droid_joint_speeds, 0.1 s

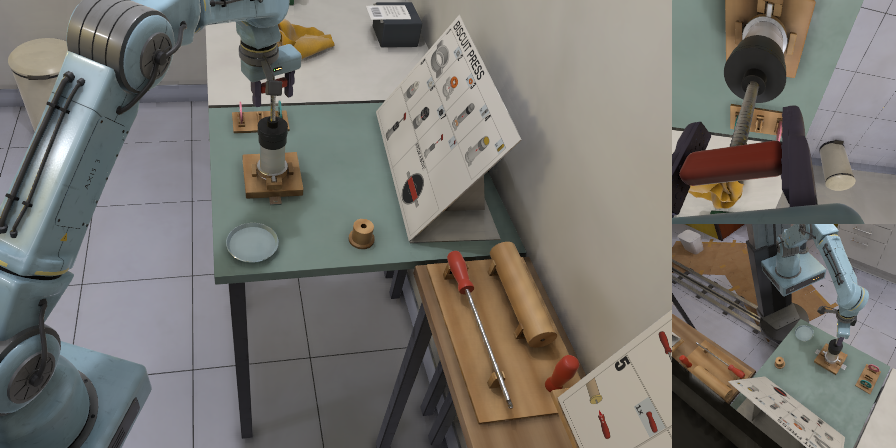R joints 12 42 2 69 -25 82 -82, 665 -121 1016, 0 0 -100, -75 67 0, 57. Torso joints 504. Base. Camera -205 -443 1690, 67 11 -74, 26 -96 8

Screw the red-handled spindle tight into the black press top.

[-0.30, 0.16, -0.49, -0.30, 0.31, 0.20, 1.88, 0.35, 0.000, 0.000, 0.000, 0.00]
